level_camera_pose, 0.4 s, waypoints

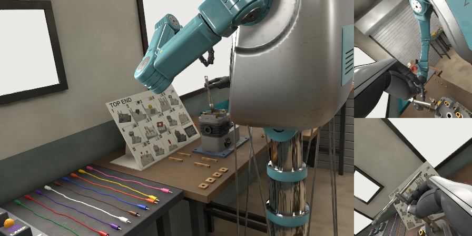R 112 226 1292, -75 5 -66, -65 12 75, 4, tips 15 38 124, 21 56 124, 4 57 125. L 110 117 1212, 28 94 21, -75 34 -57, 4, tips 16 -37 124, 24 -56 126, 6 -56 125. Base. Camera 498, -3 26 96, 99 10 0
R528557573425505434435512575004t500500500i500500500m500500500 L527529553528594521425534443004t500500500i500500500m500500500 B500500500

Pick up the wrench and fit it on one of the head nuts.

R530557572424502435435500576000t501514495i500491496m500493497 L527529553527594521425534443004m500499500
